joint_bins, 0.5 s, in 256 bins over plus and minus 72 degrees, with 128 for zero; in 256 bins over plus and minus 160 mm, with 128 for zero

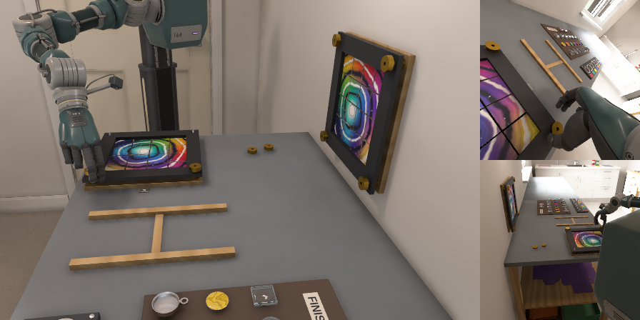R joints 48 78 -54 77 74 -47 15, 556 -542 50, 0 0 -100, 97 -24 0, 52, tips 14 11 125, 24 78 125, 6 78 125, -10 41 66, -21 40 59. Torso joints 660. Base. Camera 1305 -776 452, -66 59 -46, 66 75 2

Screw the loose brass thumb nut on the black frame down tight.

132 121 130 117 128 125 121 113 128 132 128 128 128 128 128 128 128 128 128 128 128 128 129 128 128 128 128
